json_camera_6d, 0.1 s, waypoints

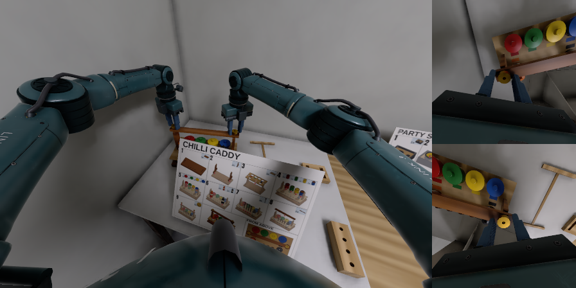R 80 -56 609, 0 73 68, 93 -25 27, 36. L -187 -85 639, 0 74 67, 80 41 -45, 36. Base. Camera 567, 0 -74 -67
{"right": {"position": [0.080, -0.056, 0.609], "rotation": [-0.367, -0.631, 0.684, 0.930, -0.248, 0.270], "gripper": 0.036}, "left": {"position": [-0.187, -0.085, 0.639], "rotation": [0.602, -0.537, 0.591, 0.798, 0.405, -0.446], "gripper": 0.036}, "base": [0.000, 0.000, 0.000]}

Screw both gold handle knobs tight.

{"right": {"position": [0.080, -0.056, 0.609], "rotation": [-0.364, -0.631, 0.685, 0.931, -0.246, 0.268], "gripper": 0.000}, "left": {"position": [-0.186, -0.085, 0.639], "rotation": [0.606, -0.535, 0.589, 0.796, 0.408, -0.448], "gripper": 0.000}, "base": [0.000, 0.000, 0.000]}
